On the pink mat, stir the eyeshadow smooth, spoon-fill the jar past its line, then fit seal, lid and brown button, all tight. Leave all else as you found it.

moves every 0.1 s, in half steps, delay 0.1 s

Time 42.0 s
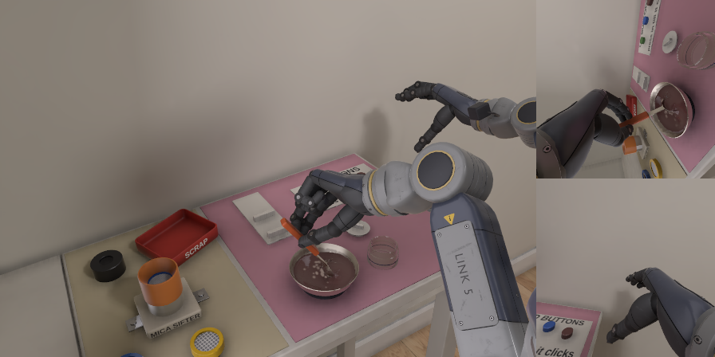C532 R566604464438567541486439578096t515488623i521606624m504606625r487607622l472604602e613613351 L503605384429570491520508402008t515463623i523441625m507440624r490457556l478458551e546614299

L447498494
L460498455
L503498444t505467483m500515492
L542498457
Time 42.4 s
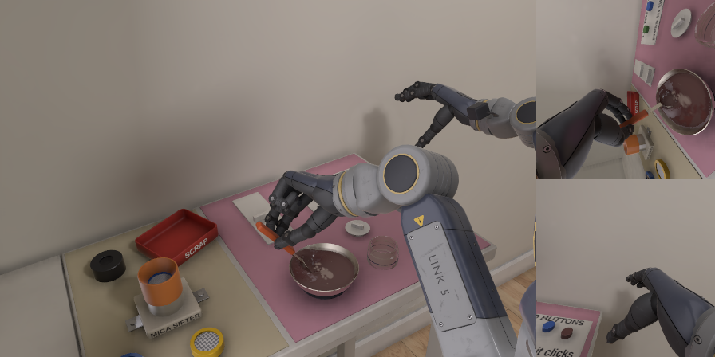C532 R566604464438567541486439578096t515488623i521606624m504606625r487607622l472604602e613613351 L497605378429570491520508402008t516463623i523440625m505441623r490457556l478458551e546614295

L552500501
L540500543
L499498552
L460498537
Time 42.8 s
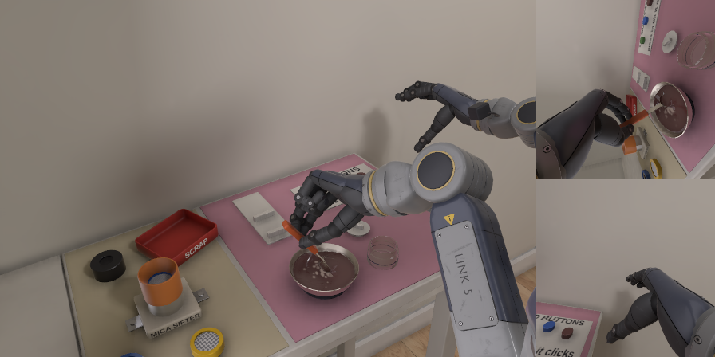C532 R566604464438567541486439578096t515488623i521606624m504606625r487607622l472604602e613613351 L503605384429570491520508402008t516463623i523440625m506441623r490457556l478458551e546614299

L449500495t503468484
L462500456
L502498443
L542498457
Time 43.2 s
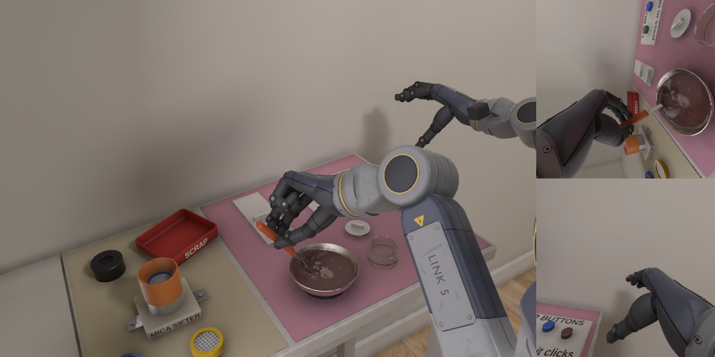C532 R566604464438567541486439578096t515488623i521606624m504606625r487607622l472604602e613613351 L496605378429570491520508402008t516463623i523440625m506441623r490457556l478458551e545614295

L554498502
L540498543
L499500552
L460500537
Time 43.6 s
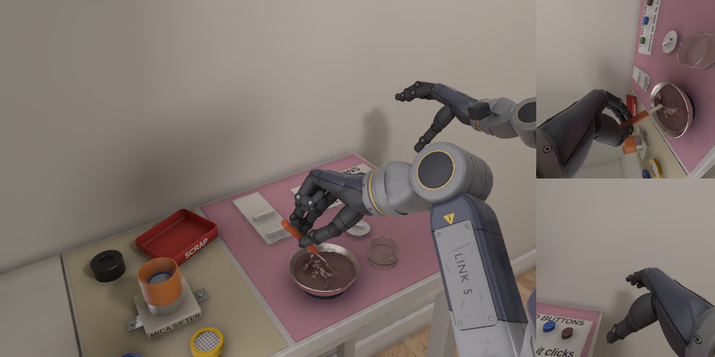C532 R566604464438567541486439578096t515488623i521606624m504606625r487607622l472604602e613613351 L503605384429570491520508402008t516463623i523440625m506441623r490457556l478458551e545614299

L447498494
L457498458
L478498462
hold
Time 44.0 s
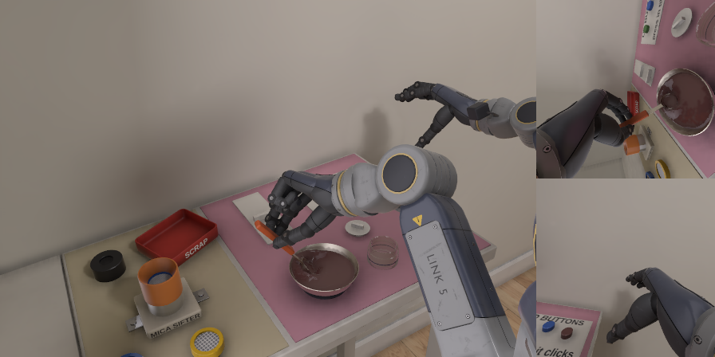C532 R566604463438567541486439578096t515488623i521606624m504606625r487607622l472604602e613613351 L494605380429570491520508402008t515463623i523440625m506441623r490457556l478458551e545614297

hold
L500500500
hold
hold
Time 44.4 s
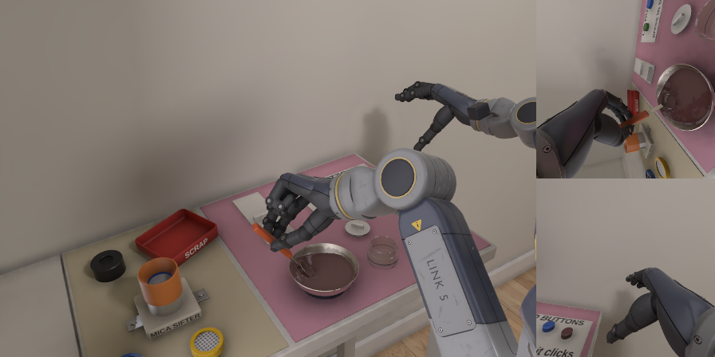C532 R566604464438567541486439578096t515488623i521606624m504606625r487607622l472604602e613613351 L494605380429570491520508402008t515463623i523440625m506441623r490457556l478458551e545614297

hold
L528498480t503467483m499516492
L556498469
L557500499
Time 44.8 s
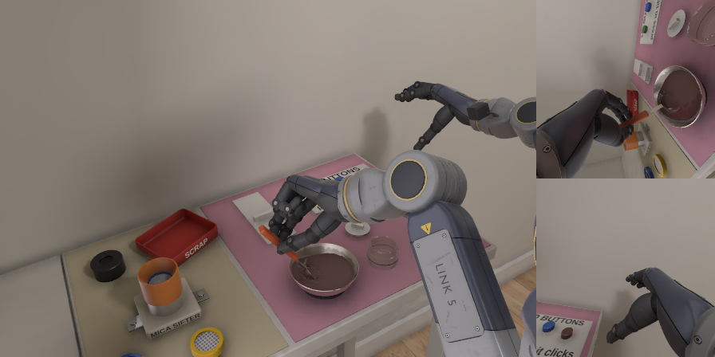C532 R566604464438567541486439578096t515488623i521606624m504606625r487607622l472604602e613613351 L500605377429570492520508402008t515463623i523440625m506441623r490457556l478458551e545614293

L538500538
L497500553
L460500540
L449498495
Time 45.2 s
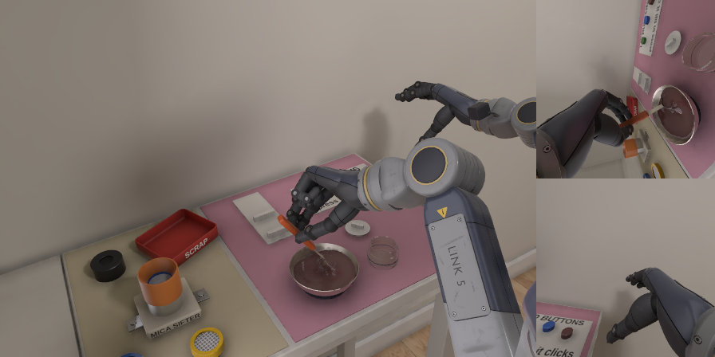C532 R566604464438567541486439578096t515488623i521606624m504606625r487607622l472604602e613613351 L500606386429570491520508402008t515463623i523440625m506440624r490457556l478458551e545613301

L463498454t503468484m499516492
L503498444
L542498457
L552498501
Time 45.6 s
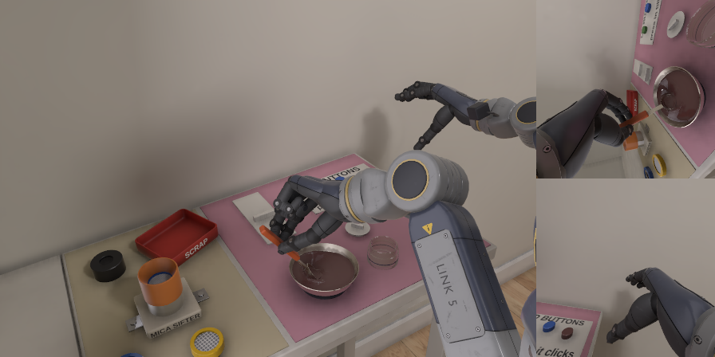C532 R566604463438567541486439578096t515488623i521606624m504606625r487607622l472604602e613613351 L500605376429570492520509402008t515463623i523440625m506441624r490457556l478458551e545614292

L540500543
L498500554
L459500538e506496539
L447498494
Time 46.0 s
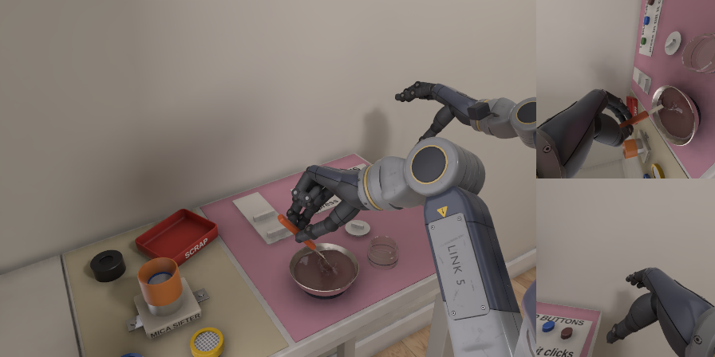C532 R566604464438567541486439578096t515488623i521606624m504606625r487607622l472604602e613613351 L500605386429570491521508402008t514463623i523440625m506440624r490457556l478458551e546613301

L459498456
L476498461
hold
hold
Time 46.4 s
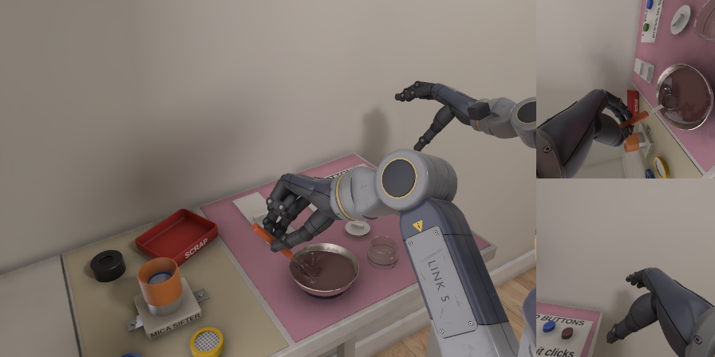C532 R566604463438567541486439578096t515488623i521606624m504606625r487607622l472604602e613613351 L494605380429570491520508402008t514463623i523440625m506440624r490457556l478458551e546614297

hold
L501498498
hold
hold
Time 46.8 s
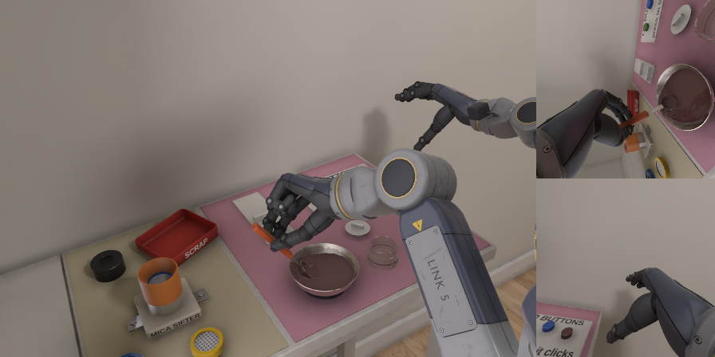C532 R566604464438567541486439578096t515488623i521606624m504606625r487607622l472604602e613613351 L494605380429570491520508402008t514463623i523440625m506440624r490457556l478458551e546614297

hold
L527500481
L553500469t503469485i499515494m499515492
L555498498
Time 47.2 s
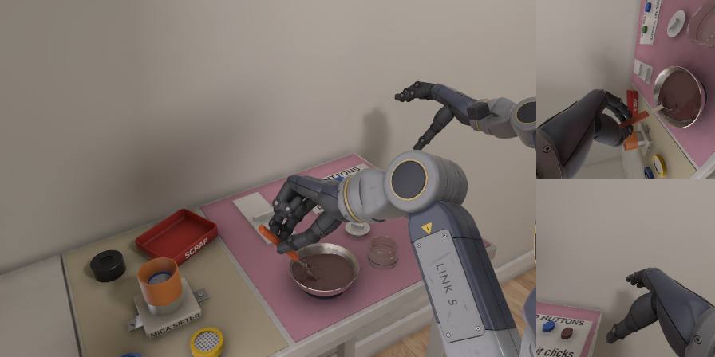C532 R566604464438567541486439578096t515488623i521606624m504606625r487607622l472604602e613613351 L501605377429570491520508402008t514463623i524441625m504440624r490457556l478458551e545614292

L538498538
L498500554i497513495m501514493
L460500540
L449500495
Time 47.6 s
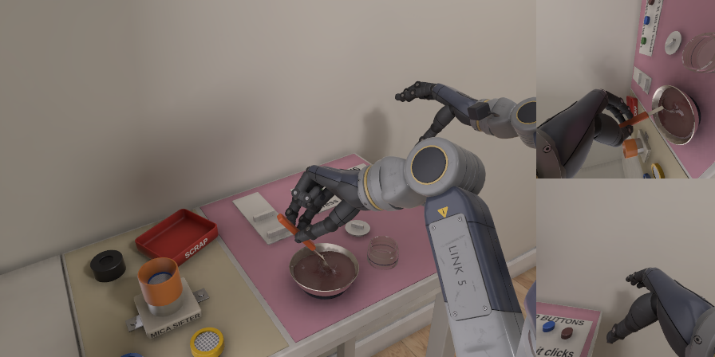C532 R566604464438567541486439578096t515488623i521606624m504606625r487607622l472604602e613613351 L500605386429570491521508402008t514463623i524440625m505440624r490457556l478458551e546613301

L461498453t504470486
L503498442
L542498457
L554498502
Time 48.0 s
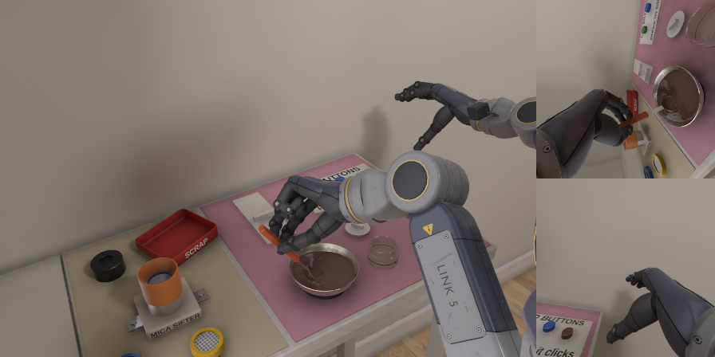C532 R566604463438567541486439578096t515488623i521606624m504606625r487607622l472604602e613613351 L500605376429570492520509402008t514463623i524440625m505440624r490457556l478458551e545614292

L540500543t504471486m500514493
L498500554t504472486
L459500538
L447498494t504471486
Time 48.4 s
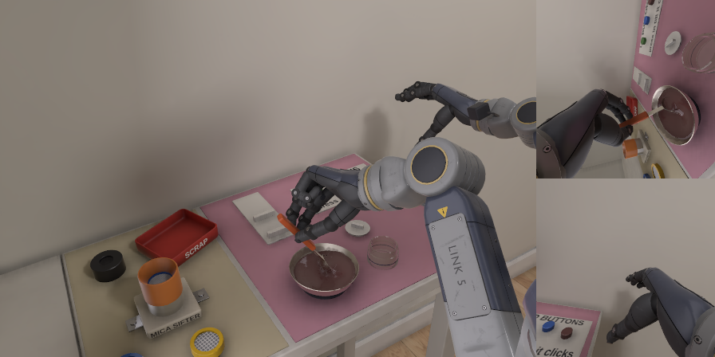C532 R566604464438567541486439578096t515488623i521606624m504606625r487607622l472604602e613613351 L500605386429570491520508402008t514463623i524440625m505440624r490457556l478458551e545613301

L456498456501500498500
L473502461505500488500t505470485i498514494
L488508484506500478500
L494510498505500473500
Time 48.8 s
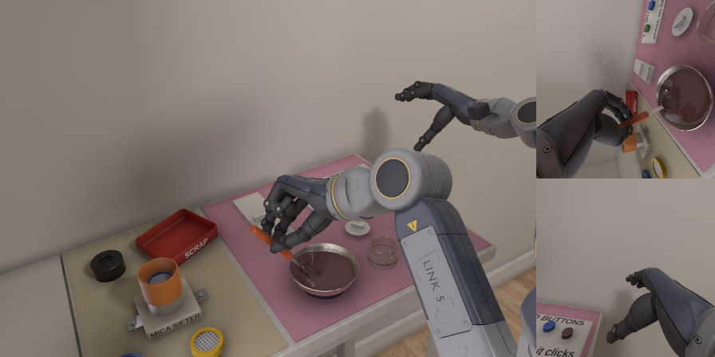C532 R566604463438567541486439578096t515488623i521606624m504606625r487607622l472604602e613613351 L494607379438578493521508403008t514463623i525441624m505440624r490457556l478458551e545614298

L496510499505500470500i497513495
L498510499505500473500
L503512497505500476500
L505516497505500476500
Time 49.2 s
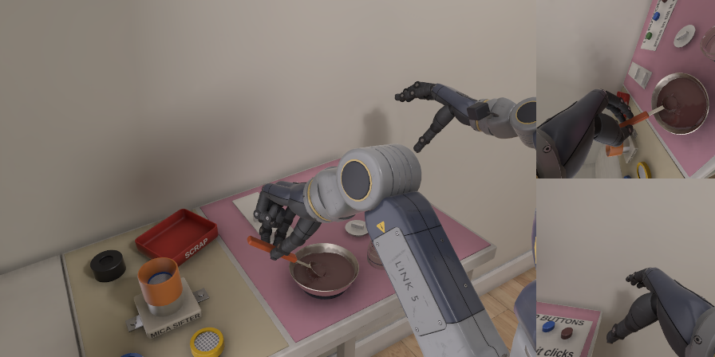C532 R566604464438567541486439578096t515488623i521606624m504606625r487607622l472604602e613613351 L494610380453588496523508403008t514463623i525440625m505440624r490457556l478458551e545613301

L504520498507500471500
L503520500506500468500
L503520500505500470500t504471486
L501518498507500471500
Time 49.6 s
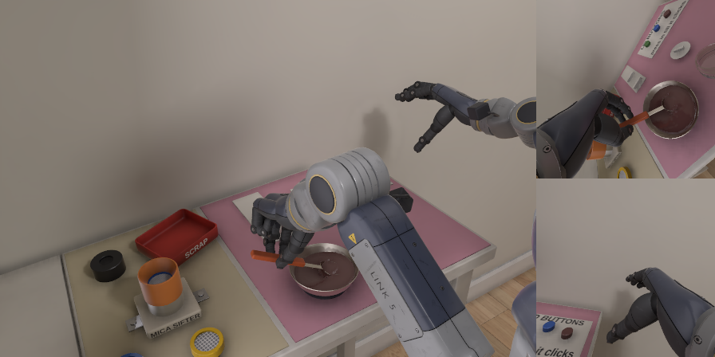C532 R566604464438567541486439578096t515488623i521606624m504606625r487607622l472604602e613613351 L495615380474597500524506403008t514463623i525440625m505440624r490457556l478458551e544613302

L500516497507500474500
L497510497504500477500
L494504498503500481500
L491494495503500487500
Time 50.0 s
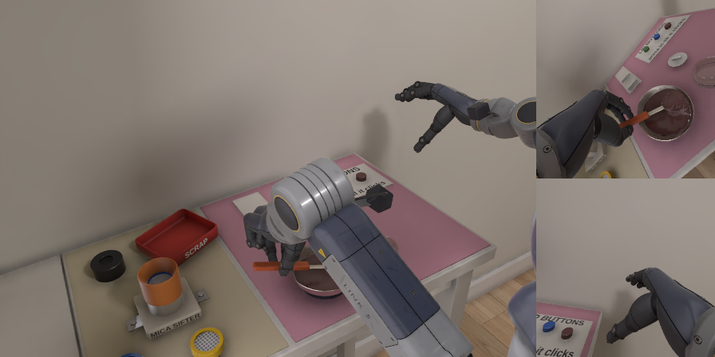C532 R566604464438567541486439578096t515488623i521606624m504606625r487607622l472604602e613613351 L495618380492600504526506403008t514463623i525440625m505440624r490457556l478458551e543613304

L490484496502500491500
L487480497501500496500
L487480494500500497500e495494527
L488484495
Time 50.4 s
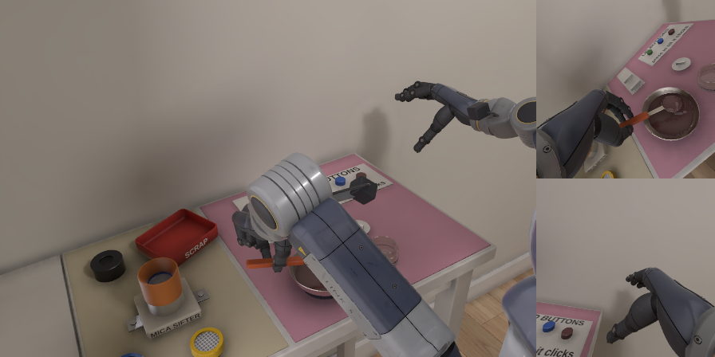C532 R566604464438567541486439578096t515488623i521606624m504606625r487607622l472604602e613613351 L493614379497600505526505404008t514463623i525440625m505440624r490457556l478458551e541612309

L494488498
L497494497
Lt505471486i496513495
hold
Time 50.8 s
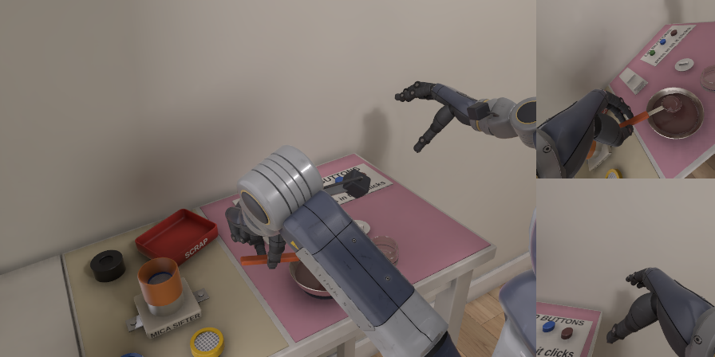C532 R566604464438567541486439578096t515488623i521606624m504606625r487607622l472604602e613613351 L492613379497600505526505404008t514463623i525440625m505440624r490457556l478458551e541611311

hold
Li497516494
Lt505470485i497516493m500515492
L503500500
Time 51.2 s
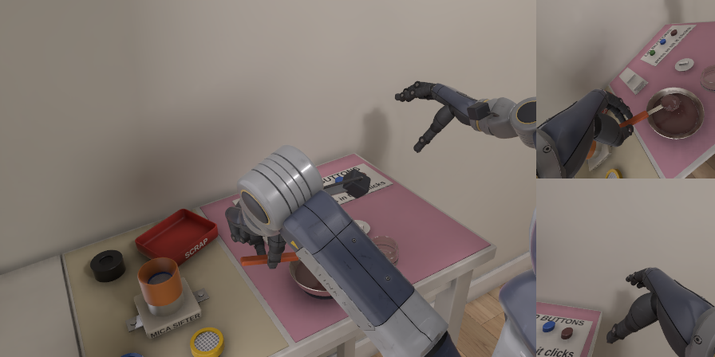C532 R566604464438567541486439578096t515488623i521606624m504606625r487607622l472604602e613613351 L492613379497600505526505404008t515463623i524440625m505440624r490457556l478458551e541611311

hold
Lt505469484i497517493
Lt505467483
Lt505467482i497518492
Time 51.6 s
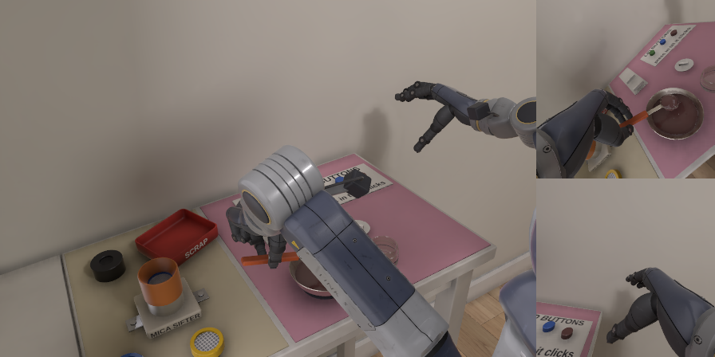C532 R566604464438567541486439578096t515488623i521606624m504606625r487607622l472604602e613613351 L492613379497600505526505404008t515463623i523440625m505441623r490457556l478458551e541611311

Lm501515492
Lt505467482
Lt505466482i498519492m500516492
Lm498517491
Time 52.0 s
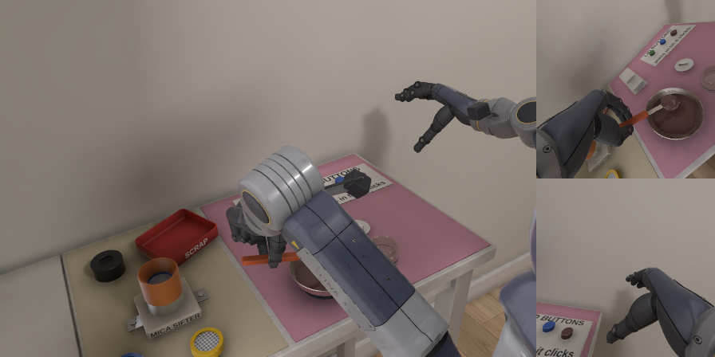C532 R566604464438567541486439578096t515488623i521606624m504606625r487607622l472604602e613613351 L492613379497600505526505404008t516463623i524440625m507441623r490457556l478458551e541611311

hold
L506496500t504469484i496516493m498516491
L514494505501502498500t504470485i496514494m498515492
L526494510501504496500t504472487m498515493
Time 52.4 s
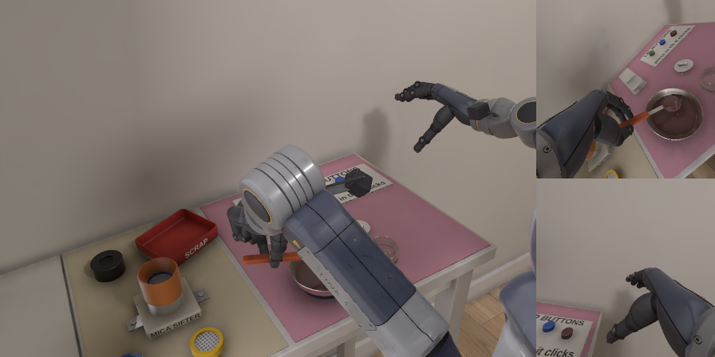C532 R566604464438567541486439578096t515488623i521606624m504606625r487607622l472604602e613613351 L493612380497600505525505403008t516463623i524440625m506440623r490457556l478458551e541611311

L538494514500506494500m499514493
L545494518501506493500t504471486i497515494
L550498519501508493500
L550502519499508492500
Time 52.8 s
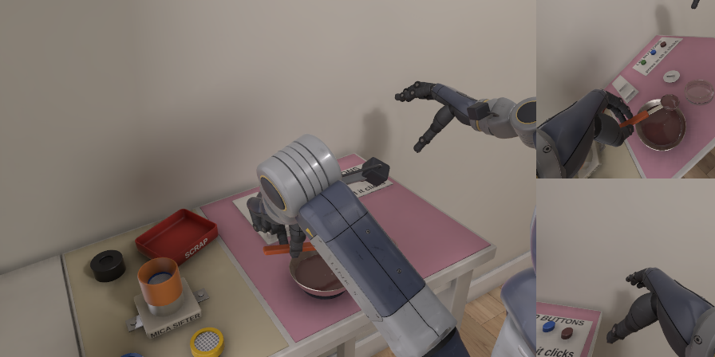C532 R566604464438567541486439578096t515488623i521606624m504606625r487607622l472604602e613613351 L503612384502600505521505402008t516463623i524440625m506441623r490457556l478458551e542611311

L550504519499508492500
L542506516501506493500
L532506512502504494500
L522500508500504503500
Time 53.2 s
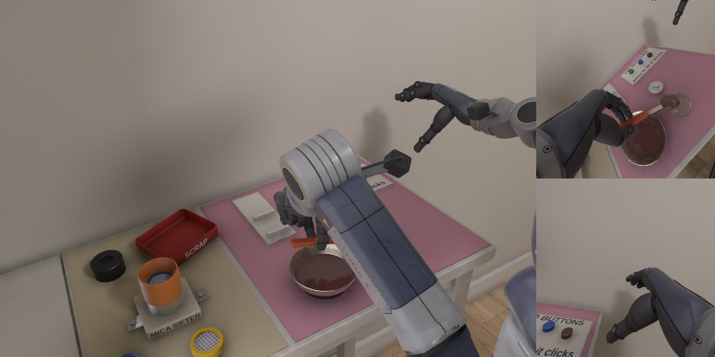C532 R566604464438567541486439578096t515488623i521606624m504606625r487607622l472604602e613613351 L512613388508600505516504401008t516463623i524440625m506441623r490457556l478458551e543612311

L514486505497502519500
L510474501494500532500
L511470499494500534500
L511472499494500534500
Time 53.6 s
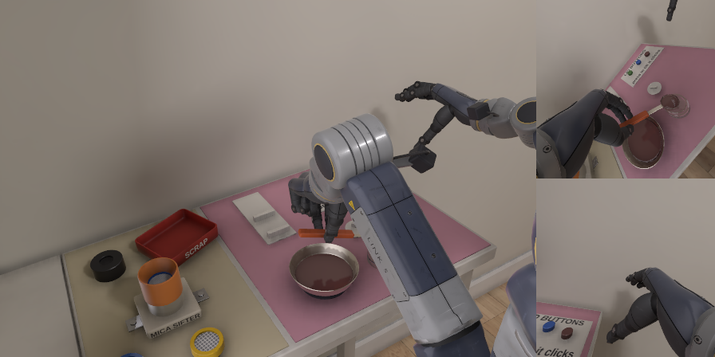C532 R566604464438567541486439578096t515488623i521606624m504606625r487607622l472604602e613613351 L514608389485599501514503401008t516463623i524440625m506441623r490457556l478458551e544611312

L513474501494500534500
L517474502494500534500
L520476501492500533500
L524478503491500535500
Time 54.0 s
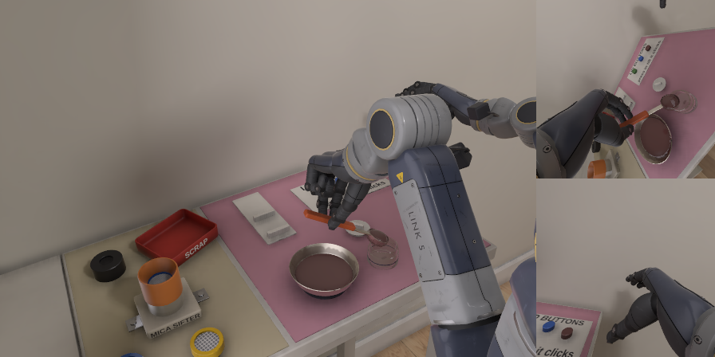C532 R566604464438567541486439578096t515488623i521606624m504606625r487607622l472604602e613613351 L517602389460591495514501401008t516463623i524440625m506441623r490457556l478458551e545611314

L526480504493500536500
L529480504494500534500
L529482504494500534500
L529484504494500534500
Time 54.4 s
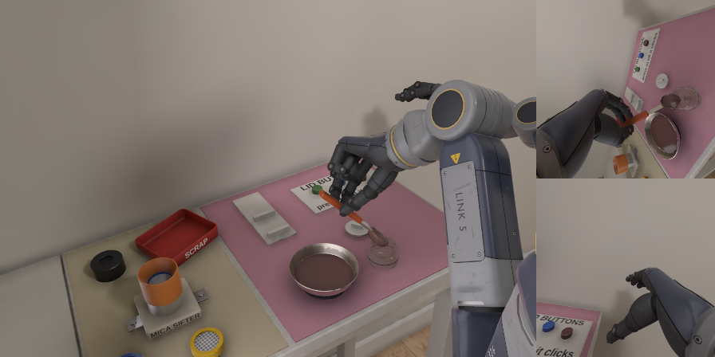C532 R566604464438567541486439578096t515488623i521606624m504606625r487607622l472604602e613613351 L522598390439579491514500401008t516463623i524440625m506441623r490457556l478458551e546610316

L531488504492500533500
L533490505492500533500
L533490505494500534500
L534492503494500534500
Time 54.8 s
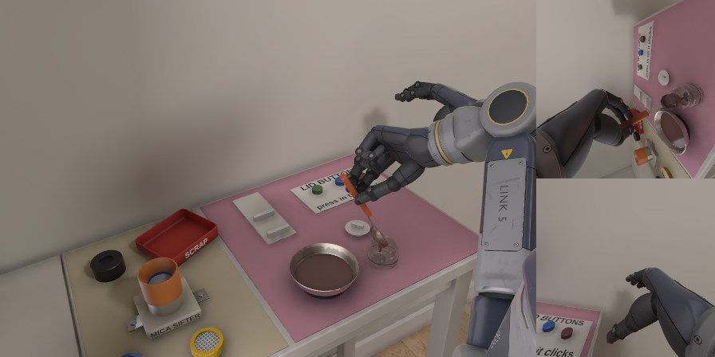C532 R566604464438567541486439578096t515488623i521606624m504606625r487607622l472604602e613613351 L528595392421560487514498401008t516463623i524440625m506441623r490457556l478458551e548609317

L534494503494500534500t503471485
L533498505494500534500
L536500505494500534500
L530500502495500527500t503469484i497516493
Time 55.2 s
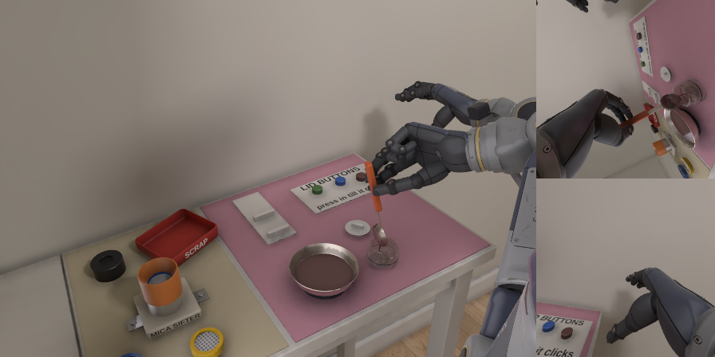C532 R566604464438567541486439578096t515488623i521606624m504606625r487607622l472604602e613613351 L535594393408535485515497401008t515463623i524440625m506441623r490457556l478458551e550609319

L513498501t503468484i497517493m499515492
L501498498500500503500t504467483m499516492
hold
Lm500515492
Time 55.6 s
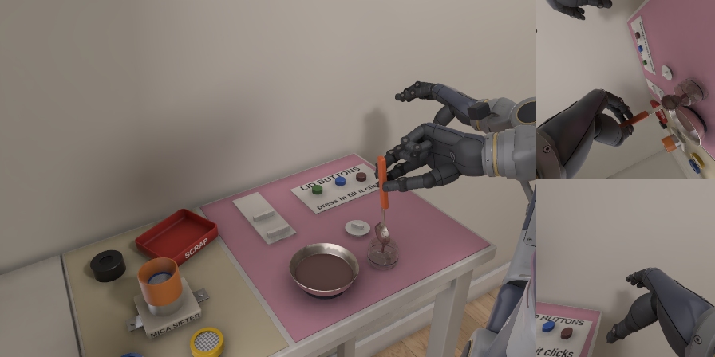C532 R566604464438567541486439578096t515488623i521606624m504606625r487607622l472604602e613613351 L537593394406530484515497401008t515463623i525440625m505440624r490457556l478458551e550609319

Lt504468484
hold
L498502496t504469485i496515494m498516492
hold
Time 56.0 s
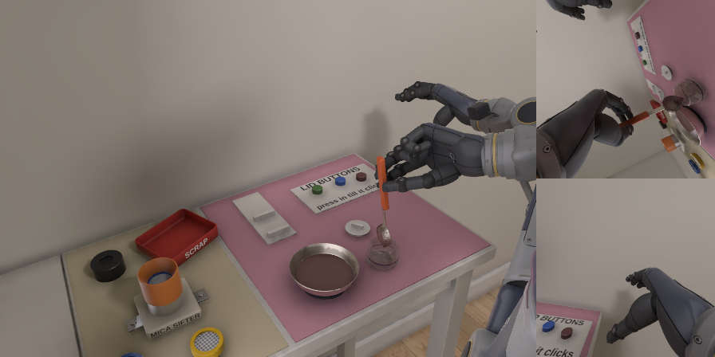C532 R566604464438567541486439578096t515488623i521606624m504606625r487607622l472604602e613613351 L537593393406530484515497401008t515463623i524440625m507440624r490457556l478458551e550609319

Lt504470485i497515494m498515492
Li498517493m499514493
hold
Lt504469484
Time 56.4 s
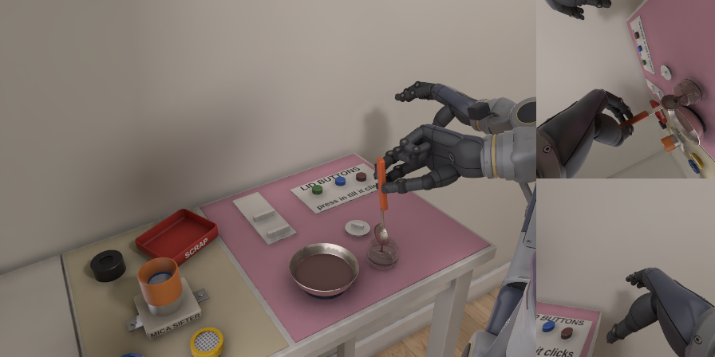C532 R566604464438567541486439578096t515488623i521606624m504606625r487607622l472604602e613613351 L537594393406530484515497401008t515463623i525440625m504440624r490457556l478458551e550609319

hold
Li496515493
L497498497500500497500
L484496494502500483500
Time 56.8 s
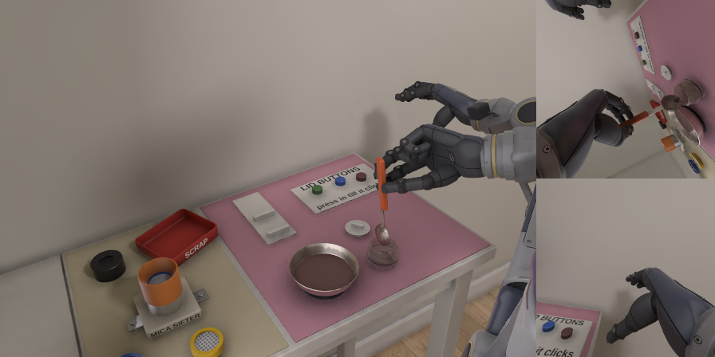C532 R566604464438567541486439578096t515488623i521606624m504606625r487607622l472604602e613613351 L536594393407532484515496401008t515463623i525440624m504440624r490457556l478458551e550609319

L468496491505500470500t504468483i496517493
L464500490507500464500t505466482i496518493m501516492
L464500490507500464500t505465481i496519492
L464500490509500465500e501502493
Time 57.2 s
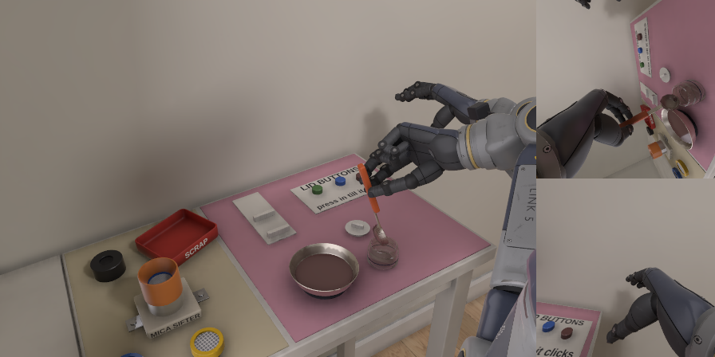C532 R566604464438567541486439578096t515488623i521606624m504606625r487607622l472604602e613613351 L529594392417554486515497401008t515463623i524440625m505440624r490457556l478458551e548609318

L465502491508500467500t505466482m500517491
L468504491506500466500t505467483i497518492m499516492
L462506488506500468500
L449506482506500478500t504469484i498517493
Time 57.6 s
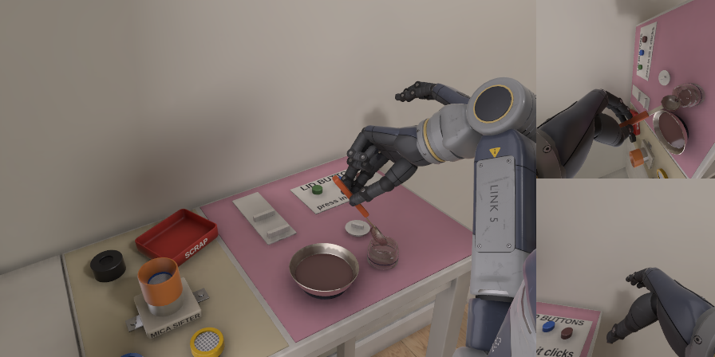C532 R566604464438567541486439578096t515488623i521606624m504606625r487607622l472604602e613613351 L522596390434574490514499401008t515463623i523440625m504441624r490457556l478458551e547610316

L436506473502500489500m501513493
L431506469501500493500t504468484
L433506471502500494500i496516493
L434508472502500494500t504469485m501514493
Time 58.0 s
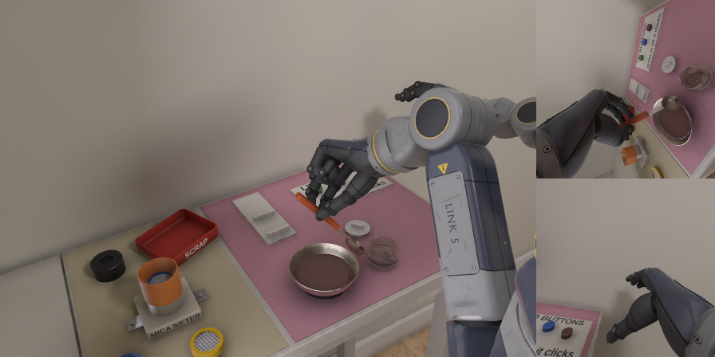C532 R566604464438567541486439578096t515488623i521606624m504606625r487607622l472604602e613613351 L506598384440580491514500401008t514463623i524440625m504440624r490457556l478458551e545611311

L437512472501500493500
L449522477502500491500
L462532486502500491500
L474538490502500491500
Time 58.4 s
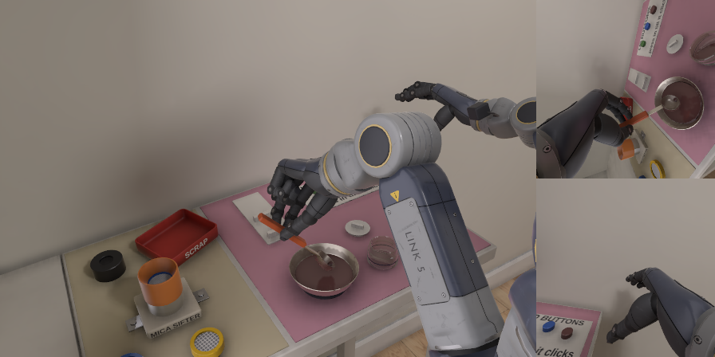C532 R566604464438567541486439578096t515488623i521606624m504606625r487607622l472604602e613613351 L495604380446584492514500401008t514463623i523440625m505440624r490457556l478458551e543613306

L481538494504498490500
L493530496503500484500
L501520498504500480500
L506518500505500476500
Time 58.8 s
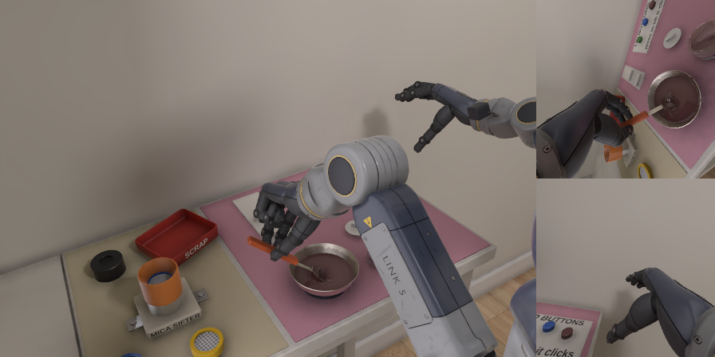C532 R566604464438567541486439578096t515488623i521606624m504606625r487607622l472604602e613613351 L494611380457590495514501401008t514463623i523440625m505440624r490457556l478458551e543613304

L504518498505500470500
L504518498506500468500
L503520500508500470500
L501518498507500471500
